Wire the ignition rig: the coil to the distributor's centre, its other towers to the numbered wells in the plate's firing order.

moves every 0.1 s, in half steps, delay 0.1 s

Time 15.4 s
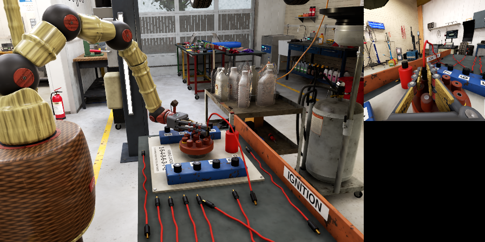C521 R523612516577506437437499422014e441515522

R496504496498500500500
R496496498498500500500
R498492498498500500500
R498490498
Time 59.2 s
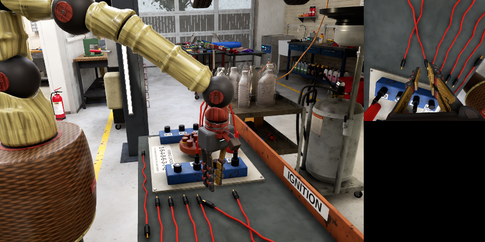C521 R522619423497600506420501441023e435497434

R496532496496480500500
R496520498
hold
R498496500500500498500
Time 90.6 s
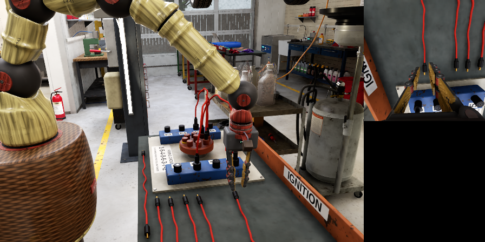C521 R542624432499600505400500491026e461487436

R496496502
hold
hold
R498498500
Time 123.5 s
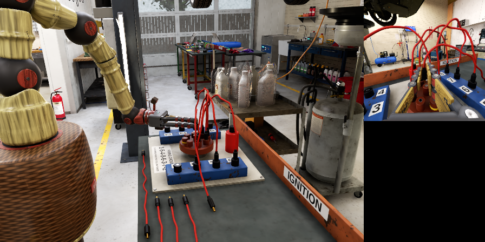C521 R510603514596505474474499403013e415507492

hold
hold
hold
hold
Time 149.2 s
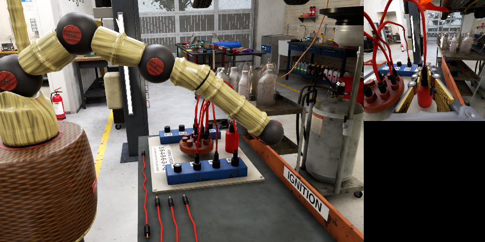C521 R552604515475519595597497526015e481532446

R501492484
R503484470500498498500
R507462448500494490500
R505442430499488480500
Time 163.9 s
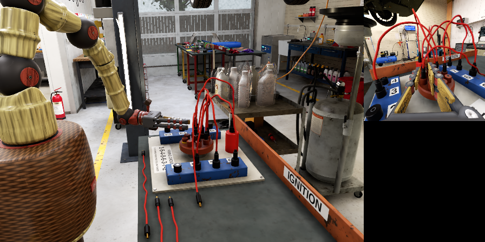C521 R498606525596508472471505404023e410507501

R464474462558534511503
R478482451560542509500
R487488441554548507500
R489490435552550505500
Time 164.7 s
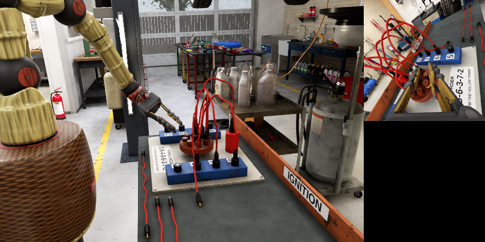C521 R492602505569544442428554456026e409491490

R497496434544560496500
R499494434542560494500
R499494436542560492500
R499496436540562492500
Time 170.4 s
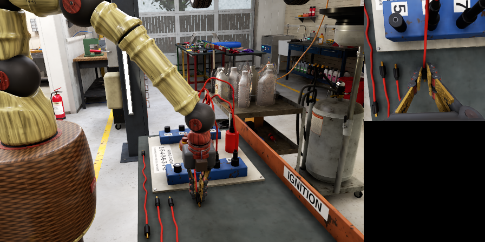C521 R510634434497598518599500514014e439491433

R498482498500496500500
R498462498500488500500
R500432500500474498500
R498410506500458500500
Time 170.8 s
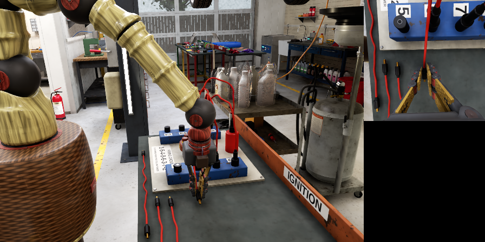C521 R511630434496598518598500520013e438490434

R495394522500436500500
R494390538500416502500
R492392548500404502500
R494390550500400502500
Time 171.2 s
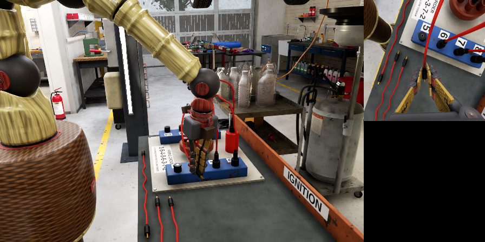C521 R510610439489598514579500562013e434480437

R493388552500400502500
R491388554500402502500
R491386554502402502500e480468533
R493384556502402502500e476472531
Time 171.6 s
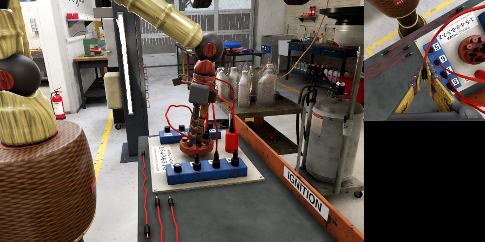C521 R509589449483598503522501597013e429471444

R495388560500402504500
R497392566498402506500
R498402572498404510500
R500410578493406514500
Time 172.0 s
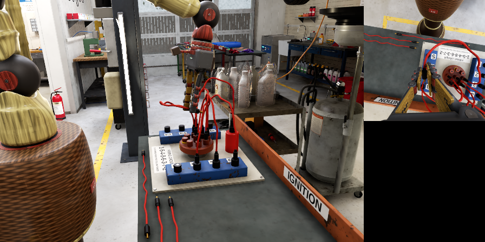C521 R508567462482598490456501590013e423464450

R502422582489410515500
R502430586485414515500
R503440592481420513500
R505448596477424511500
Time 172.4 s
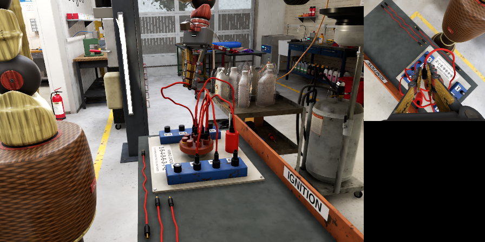C521 R510551481485594469409500542013e425461463

R507458600474426509500e520520577
R511466603472430505500e514526579
R513474609470434501500e510530583
R515480611470438499500e508532586
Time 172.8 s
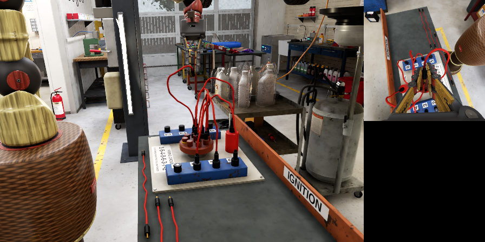C521 R512544500499586449400499500013e427463474

R514488615468442494500
R516496619468444490500
R518504621469448486500
R518510621469450484500
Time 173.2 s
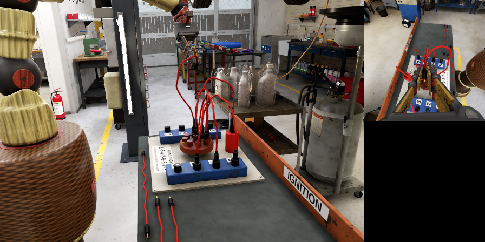C521 R515543524526573436408498461013e427469490

R520520619467454480500
R522530619467458476500e497584594
R524550615469462472500
R525570607471466473500
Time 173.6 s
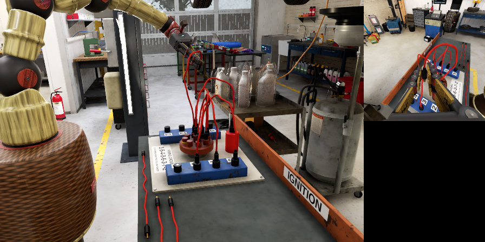C521 R520549552556549434425497434013e426485512

R522596585475474475500
R521616559483482479500
R519632529489488485500
R518636507494492490500
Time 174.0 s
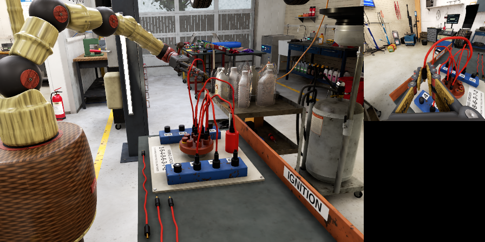C521 R524567566570532436433497425013e427501523

R516640497496496492500
R514638495496496492500
R514624493494496492500
R515606487492496492500
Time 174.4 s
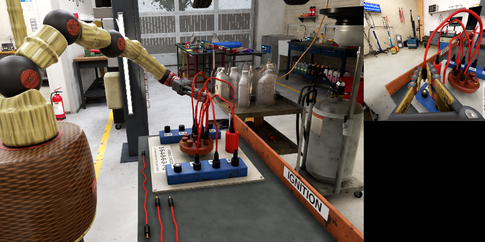C521 R528598567574524437436497423013e431527531

R513574485494496492500
R509550484496498492500
R504520490
R500506492500500498500
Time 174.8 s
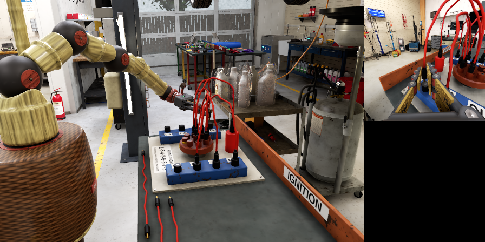C521 R530609565576519437437498423013e432537531

hold
hold
hold
hold
R498494494
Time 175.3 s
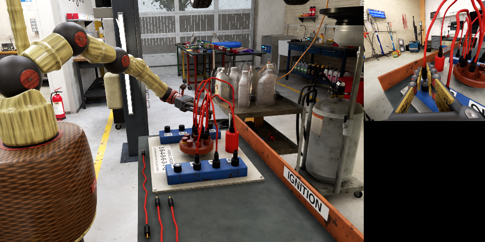C521 R530610565576518438437498422013e432539531

hold
R496494494
hold
hold
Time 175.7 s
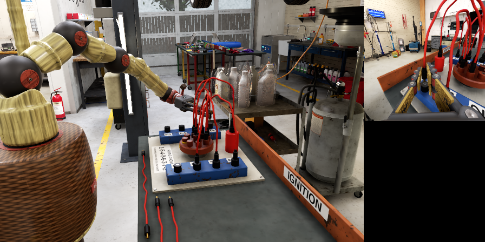C521 R530610565576519438437498422013e432538531

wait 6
R498500498498500500500
R498504498496500502500
R498508496
R498506496
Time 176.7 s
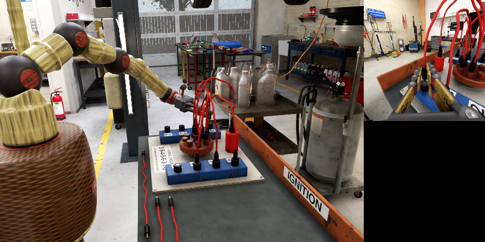C521 R530611565576518437437496423013e433540531

R498508496
R498508498
R498504498
hold
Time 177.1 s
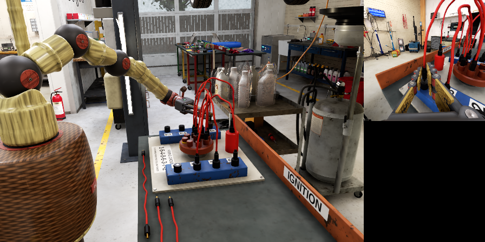C521 R530613565576518437437496423013e433542532

hold
R498510494502500502500
R498520492504500504500
R498528492
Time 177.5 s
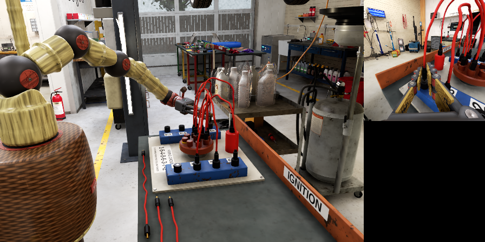C521 R530613565576518437437496423013e433542532

R498532492504500504500
R496538490504500506500
R498544490504498508500
R499548488504498508500
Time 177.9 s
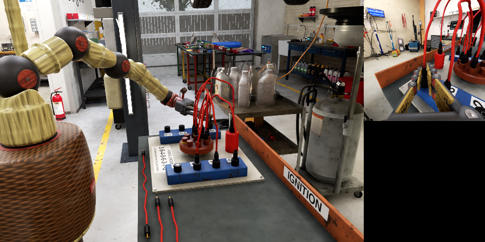C521 R530615564576519437437498423013e433544532

R497546488504500508500
R497544488
R496540490
R496522492500498506500
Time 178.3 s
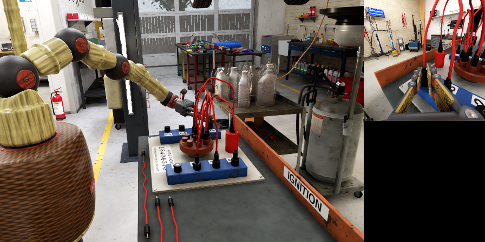C521 R530616564576519437436498423014e434546532

R498502496498498502500
R498492498496498500500
R498486498
R498484498498500498500
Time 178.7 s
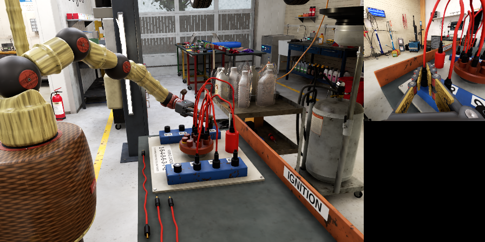C521 R530616565576518437437496423013e433545532

hold
hold
R498490498500498498510
R498494496502498498509
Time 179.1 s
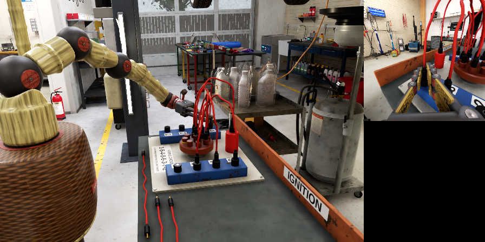C521 R530616565576518437437496423013e433544532

Re496542494
R496494498500500500500
R488488505500502500500
R473484515502502502500
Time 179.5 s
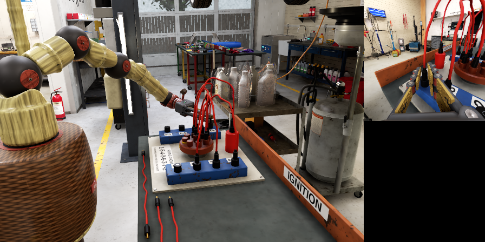C521 R530616565576518438437496422022e433544532

R451470526510504504500e476500509
R429458529518508509500
R409450518529514515500
R402454499537518520503
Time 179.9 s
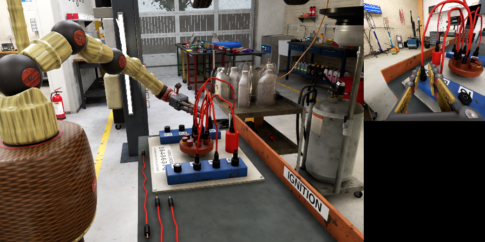C521 R520610570573526437434500425023e428540532

R418464464539520522500
R439478431535518520500
R457490404531518520500
R463494386531518520500
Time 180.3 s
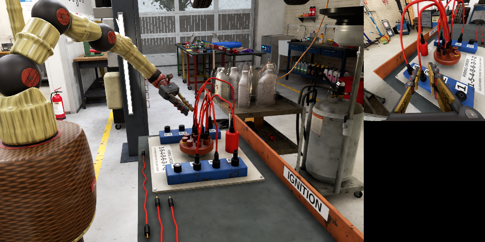C521 R505605562561551439426508433023e422516526

R468498372531518520500
R471500362531518518500
R475504359529518517500
R479504357529516517500
